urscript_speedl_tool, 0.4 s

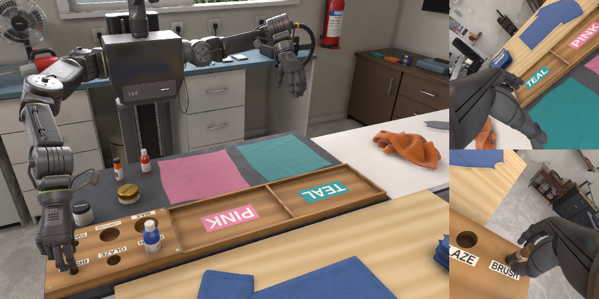R -329 546 514, 0 100 0, 21 0 -98, 31, tips 12 17 105, 20 61 106, 5 61 105, -9 34 55, -18 33 50. L 194 371 1046, 0 100 0, -37 0 93, 81, tips 13 10 103, 18 -89 104, 3 -90 105, -11 -90 102, -24 -88 86. Base. Camera 618, 0 49 87, 100 1 0

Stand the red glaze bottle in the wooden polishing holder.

speedl(in_tool([0.032, -0.084, -0.122, 0.00, 0.00, -0.31]), a=5) # right
rq_move(132) # right
set_thumb([0.002, -0.008, 0.000]) # right
set_index([-0.002, 0.010, 0.000]) # right
set_middle([0.000, 0.011, 0.000]) # right
set_ring([0.000, 0.000, 0.000]) # right
set_little([0.000, 0.000, 0.000]) # right
speedl(in_tool([0.000, 0.000, 0.000, 0.00, 0.00, 0.00]), a=5) # left
rq_move(0) # left
set_thumb([0.000, 0.000, 0.000]) # left
set_index([0.000, 0.000, 0.000]) # left
set_middle([0.000, 0.000, 0.000]) # left
set_ring([0.000, 0.000, 0.000]) # left
set_little([0.000, 0.000, 0.000]) # left
set_base([0.000, 0.000, 0.000])
